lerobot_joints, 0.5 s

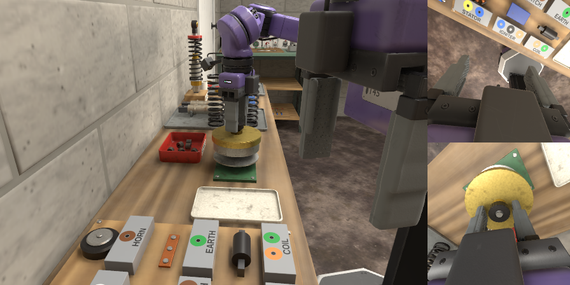R joints 108 49 79 120 -45 -105 -39, 418 -144 117, 0 0 -100, 62 78 0, 43. L joints 155 60 40 106 -23 -114 71, 451 329 241, 0 0 -100, 0 -100 0, 94. Torso joints 605. Base. Camera 592 517 352, -16 -91 -38, -98 18 -1
{"right_j1.pos": 107.6, "right_j2.pos": 49.3, "right_j3.pos": 79.4, "right_j4.pos": 120.0, "right_j5.pos": -45.5, "right_j6.pos": -105.1, "right_j7.pos": -38.9, "right_grip.pos": 46, "left_j1.pos": 155.2, "left_j2.pos": 60.3, "left_j3.pos": 40.1, "left_j4.pos": 105.9, "left_j5.pos": -23.4, "left_j6.pos": -114.4, "left_j7.pos": 70.8, "left_grip.pos": 100, "t1.pos": 604.6, "forward.pos": 0.0, "left.pos": 0.0, "turn_left.pos": 0.0}

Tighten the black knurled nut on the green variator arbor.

{"right_j1.pos": 114.2, "right_j2.pos": 48.3, "right_j3.pos": 72.6, "right_j4.pos": 120.2, "right_j5.pos": -44.9, "right_j6.pos": -99.8, "right_j7.pos": -1.7, "right_grip.pos": 0, "left_j1.pos": 155.3, "left_j2.pos": 60.1, "left_j3.pos": 40.1, "left_j4.pos": 105.8, "left_j5.pos": -23.2, "left_j6.pos": -114.5, "left_j7.pos": 70.8, "left_grip.pos": 100, "t1.pos": 603.3, "forward.pos": 0.0, "left.pos": 0.0, "turn_left.pos": 0.0}
